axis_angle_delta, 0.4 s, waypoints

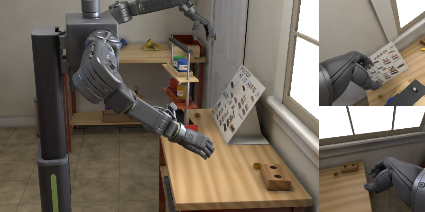R 371 -328 214, 46 54 -71, 76 -64 0, 24, tips 13 21 104, 18 58 106, 3 58 105, -11 58 103, -23 60 91. L 557 312 445, -4 -12 -99, -99 12 2, 46, tips 13 -10 105, 18 -69 105, 3 -69 105, -10 -69 102, -23 -70 92. Base. Camera -40 -1542 796, 20 92 -33, 98 -21 1

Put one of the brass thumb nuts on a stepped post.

right position: 0.0 -0.1 0.0; rotation: 0.46 0.37 0.81 0.3; thumb: 0.0 0.0 0.0; index: 0.0 0.1 -0.1; middle: 0.0 0.0 0.0; ring: 0.0 0.0 0.0; little: 0.0 -0.1 0.0
left position: -0.1 -0.2 0.1; rotation: -0.20 -0.34 -0.92 0.7; gripper: 4.6; thumb: 0.0 0.0 0.0; index: 0.0 -0.1 0.0; middle: 0.0 0.0 0.0; ring: 0.0 0.0 0.0; little: 0.0 0.0 0.0
base: -0.3 -3.0 -12.3
